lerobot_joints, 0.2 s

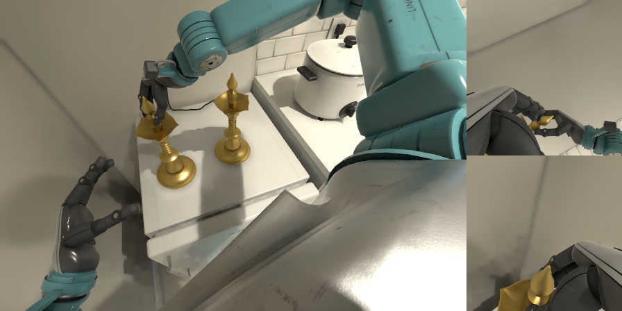R joints 125 52 -125 121 63 -40 95, 494 -145 252, 1 43 -90, 100 -3 0, 22, tips 15 27 124, 25 65 126, 7 65 126. L joints -5 21 -29 130 85 -13 35, 347 -6 278, 0 -94 35, -100 0 0, 96, tips 15 12 123, 21 -106 124, 4 -106 125. Torso joints 364. Base. Head -43 53. Camera 104 -50 562, 44 -40 -80, -68 -74 0
{"right_j1.pos": 124.7, "right_j2.pos": 51.8, "right_j3.pos": -124.8, "right_j4.pos": 121.2, "right_j5.pos": 62.9, "right_j6.pos": -39.5, "right_j7.pos": 94.8, "right_grip.pos": 23, "right_thumb_x.pos": 15.3, "right_thumb_y.pos": 27.3, "right_thumb_z.pos": 124.5, "right_index_x.pos": 24.7, "right_index_y.pos": 64.5, "right_index_z.pos": 125.7, "right_middle_x.pos": 6.5, "right_middle_y.pos": 64.8, "right_middle_z.pos": 125.7, "left_j1.pos": -5.1, "left_j2.pos": 20.6, "left_j3.pos": -29.4, "left_j4.pos": 130.2, "left_j5.pos": 85.5, "left_j6.pos": -13.3, "left_j7.pos": 34.7, "left_grip.pos": 100, "left_thumb_x.pos": 15.2, "left_thumb_y.pos": 12.0, "left_thumb_z.pos": 123.1, "left_index_x.pos": 21.2, "left_index_y.pos": -105.7, "left_index_z.pos": 124.2, "left_middle_x.pos": 4.1, "left_middle_y.pos": -106.2, "left_middle_z.pos": 125.3, "t1.pos": 364.0, "forward.pos": 0.0, "left.pos": 0.0, "turn_left.pos": 0.0, "pan.pos": -42.6, "tilt.pos": 53.2}

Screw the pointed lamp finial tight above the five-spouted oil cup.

{"right_j1.pos": 124.7, "right_j2.pos": 51.9, "right_j3.pos": -124.8, "right_j4.pos": 121.3, "right_j5.pos": 62.9, "right_j6.pos": -39.6, "right_j7.pos": 94.8, "right_grip.pos": 5, "right_thumb_x.pos": 16.3, "right_thumb_y.pos": 45.5, "right_thumb_z.pos": 118.4, "right_index_x.pos": 22.5, "right_index_y.pos": 53.8, "right_index_z.pos": 122.5, "right_middle_x.pos": 5.5, "right_middle_y.pos": 56.7, "right_middle_z.pos": 121.8, "left_j1.pos": -5.1, "left_j2.pos": 20.6, "left_j3.pos": -29.5, "left_j4.pos": 130.2, "left_j5.pos": 85.4, "left_j6.pos": -13.3, "left_j7.pos": 34.8, "left_grip.pos": 100, "left_thumb_x.pos": 15.2, "left_thumb_y.pos": 12.0, "left_thumb_z.pos": 123.1, "left_index_x.pos": 21.2, "left_index_y.pos": -105.7, "left_index_z.pos": 124.2, "left_middle_x.pos": 4.1, "left_middle_y.pos": -106.2, "left_middle_z.pos": 125.3, "t1.pos": 364.0, "forward.pos": 0.1, "left.pos": 0.2, "turn_left.pos": 0.0, "pan.pos": -42.5, "tilt.pos": 53.2}
